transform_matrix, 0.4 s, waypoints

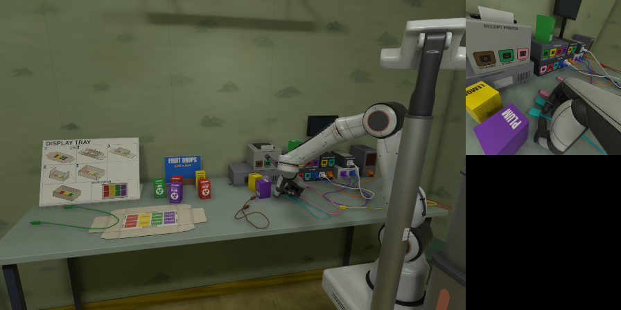R 643 164 820, 36 22 -91, 52 -85 0, 4, tips 24 48 154, 25 85 156, 9 62 105, -14 57 94, -30 55 85. Base. Camera -563 670 1391, 94 -21 -27, -21 -98 1
matrix: 0.771 0.525 0.361 0.643 0.477 -0.851 0.220 0.164 0.423 0.003 -0.906 0.820; gripper: 0.004; thumb: 0.024 0.048 0.154; index: 0.025 0.085 0.156; middle: 0.009 0.062 0.105; ring: -0.014 0.057 0.094; little: -0.030 0.055 0.085
base: 0.000 0.000 0.000

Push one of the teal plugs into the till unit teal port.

matrix: 0.771 0.525 0.360 0.643 0.477 -0.851 0.220 0.164 0.422 0.002 -0.906 0.820; gripper: 0.000; thumb: 0.024 0.055 0.155; index: 0.026 0.077 0.157; middle: 0.008 0.061 0.105; ring: -0.014 0.057 0.093; little: -0.030 0.055 0.084
